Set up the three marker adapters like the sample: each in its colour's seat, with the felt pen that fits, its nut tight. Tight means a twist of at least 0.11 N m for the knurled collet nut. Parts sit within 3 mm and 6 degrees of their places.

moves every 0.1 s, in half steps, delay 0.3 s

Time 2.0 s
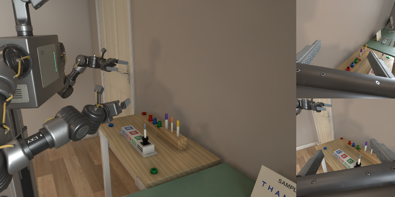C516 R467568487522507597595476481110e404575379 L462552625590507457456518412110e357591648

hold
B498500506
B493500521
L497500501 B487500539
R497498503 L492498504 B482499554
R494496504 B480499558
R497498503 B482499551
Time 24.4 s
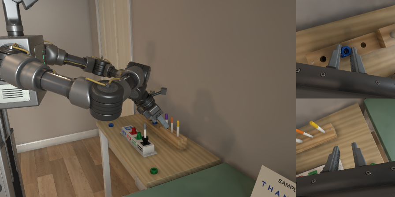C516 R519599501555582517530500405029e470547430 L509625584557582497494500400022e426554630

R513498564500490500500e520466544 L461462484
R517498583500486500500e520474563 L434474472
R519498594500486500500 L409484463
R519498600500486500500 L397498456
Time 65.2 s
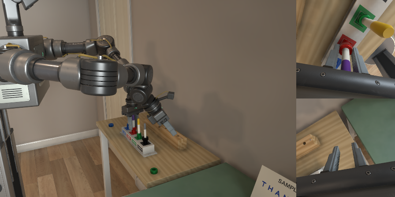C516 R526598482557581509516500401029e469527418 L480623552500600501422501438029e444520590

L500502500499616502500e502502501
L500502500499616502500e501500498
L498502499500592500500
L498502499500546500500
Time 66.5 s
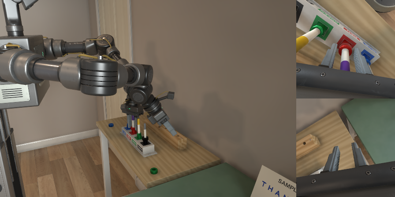C516 R526598482557581509516500401029e469527418 L479624552500600500423500563037e444519589

L501500503500390500500
L499500502500386500500
L500500500500384500500
L500500500500384500500
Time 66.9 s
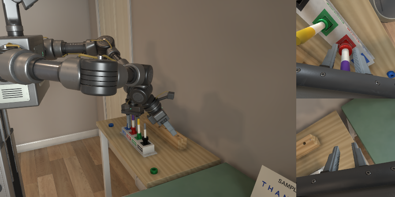C516 R526598482557581509516500401029e469527418 L479623552500600500406500535037e444521591

L500500500500384500500
L500498500500384500500e498514506
L500500500500386500500e499506502
L500500500500384500500e499502502
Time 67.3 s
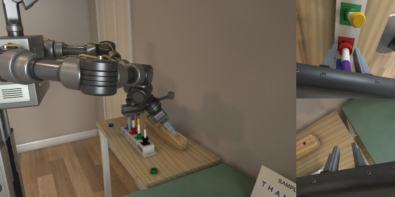C516 R526598482557581509516500401029e469527418 L480624552500600500411500454037e443528594

L498500499500384500500e503498497
L500498500502384501500e499498496
L500498500500384500500e503500497
L498500499500386500500e499500502
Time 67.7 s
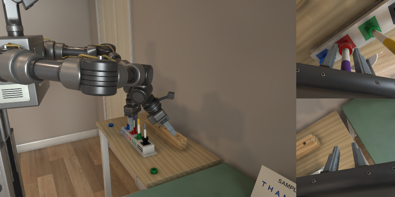C516 R526598482557581509516500401029e469527418 L480623552500600500475500403037e443530595

L497500501500386500500e501502503
L500500500500384500500e500498500
L500500500500384500500e500500500
L500498500500384500500e503500497
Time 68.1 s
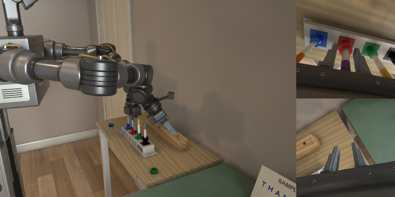C516 R526598482557581509516500401029e469527418 L479623552500600500555500417037e443530594

L500500500500384500500e500502500
L499500502500384500500e502502501
L499500502500386500500e503500499
L500500500500384500500e501498498
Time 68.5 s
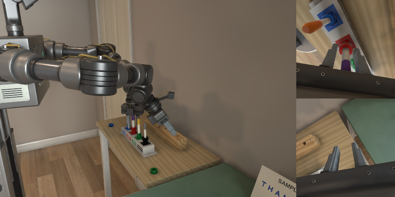C516 R526598482557581509516500401029e469527418 L479623552500600500600500496037e443530595

L500498500500384500500e501496498
L498500499500392500500
L500500500500432500500e500506500
L499500502499474502500
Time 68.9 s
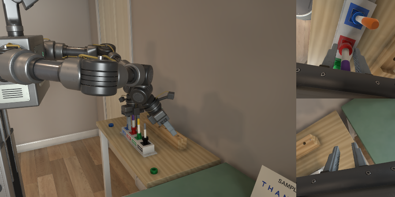C516 R526598482557581509516500401029e469527418 L480623552500600500577500564037e443530595

hold
L498500499500500500489
hold
hold
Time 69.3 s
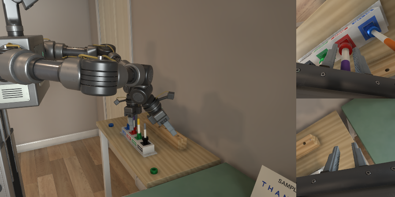C516 R526598482557581509516500401029e469527418 L480623552500600500536500593037e443530595

hold
L500500500500508500500
L500500500500548500500
L500500500500590500500
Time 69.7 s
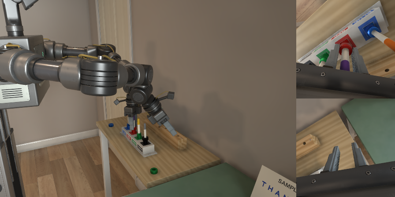C516 R526598482557581509516500401029e469527418 L480623552500600500535500593029e443530595

L500500500500610500500e504472489
R498502499499498502516 L500500500500614500500
R494508500498492506500 L500502500500616500500
R486516497498484512500 L500502500500616500500e504468484
